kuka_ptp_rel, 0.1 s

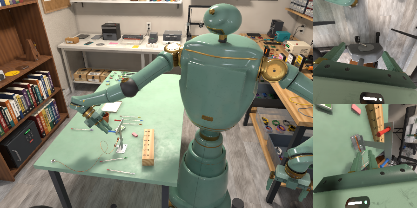R joints 79 16 108 56 35 150 27, 391 -469 130, -16 67 -73, -21 70 68, 20. L joints 23 70 -43 111 90 -91 62, 350 391 66, 0 0 -100, 0 100 0, 110. Torso joints 391. Base. Camera 1085 166 854, -76 -38 -53, -44 90 -1

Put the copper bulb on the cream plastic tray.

R: PTP_REL {A1 0.44, A2 -0.22, A3 0.14, A4 0.76, A5 -0.20, A6 -0.18, A7 -0.42}
L: PTP_REL {A1 0.48, A2 0.36, A3 -0.49, A4 0.31, A5 -0.11, A6 0.43, A7 0.12}
SET_torso({t1 -8.6})
